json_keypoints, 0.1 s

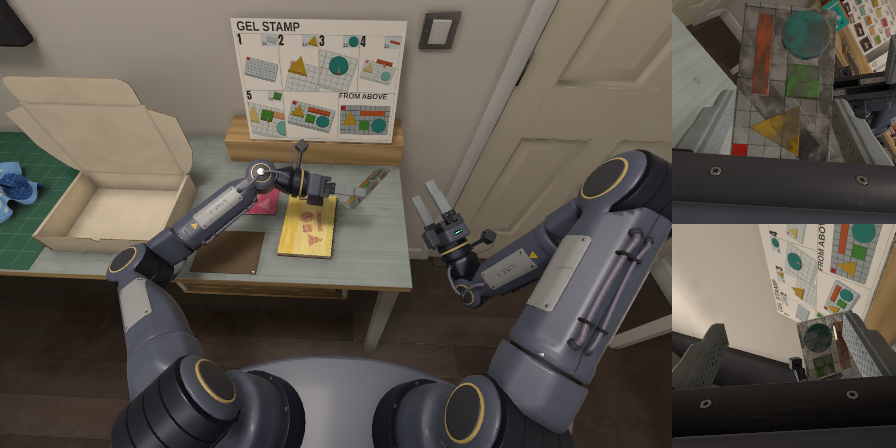R 500 -170 170, 81 46 35, 38 4 -93, 91. L 536 -22 129, 5 -97 -24, -65 -22 73, 75. Base. Camera 46 3 681, 58 3 -81, 5 -100 0
{"right": {"points": [402.5, -225.9, 127.5, 479.2, -172.5, 221.2, 521.2, -168.2, 118.0]}, "left": {"points": [529.1, 94.6, 157.8, 504.6, -32.1, 163.6, 566.5, -11.3, 94.1]}, "base": [0.0, 0.0, 0.000]}

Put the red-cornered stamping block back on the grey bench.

{"right": {"points": [398.4, -239.6, 128.6, 474.7, -185.9, 222.4, 517.0, -181.7, 119.3]}, "left": {"points": [535.1, 86.2, 159.5, 506.9, -37.1, 144.4, 569.3, -15.2, 90.4]}}
